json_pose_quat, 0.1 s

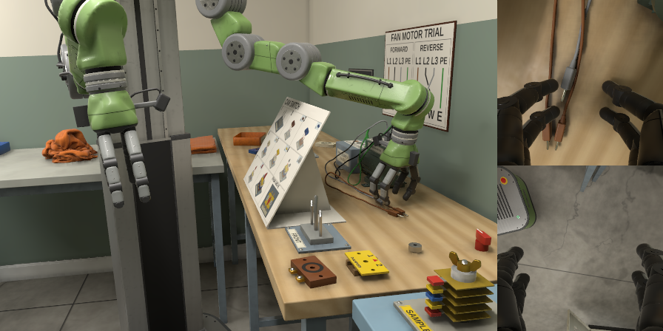R 554 -259 195, 8 6 -100, 98 -20 7, 126, tips 18 -74 147, 18 74 147, -18 74 147, -18 -74 147. L 521 424 30, -20 2 -98, 8 100 1, 50, tips 18 33 146, 18 -33 147, -18 -33 147, -18 33 146. Base. Camera 1201 -437 381, -82 52 -24, 54 84 -4
{"right": {"position": [0.554, -0.259, 0.195], "rotation": [0.004, 0.772, 0.634, 0.050], "gripper": 0.126, "thumb": [0.018, -0.074, 0.147], "index": [0.018, 0.074, 0.147], "middle": [-0.018, 0.074, 0.147], "ring": [-0.018, -0.074, 0.147]}, "left": {"position": [0.521, 0.424, 0.030], "rotation": [0.100, -0.038, -0.994, -0.007], "gripper": 0.050, "thumb": [0.018, 0.033, 0.146], "index": [0.018, -0.033, 0.147], "middle": [-0.018, -0.033, 0.147], "ring": [-0.018, 0.033, 0.146]}, "base": [0.000, 0.000, 0.000]}

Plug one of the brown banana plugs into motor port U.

{"right": {"rotation": [0.004, 0.772, 0.634, 0.049]}, "left": {"position": [0.523, 0.423, 0.022], "rotation": [0.101, -0.033, -0.994, -0.005]}}
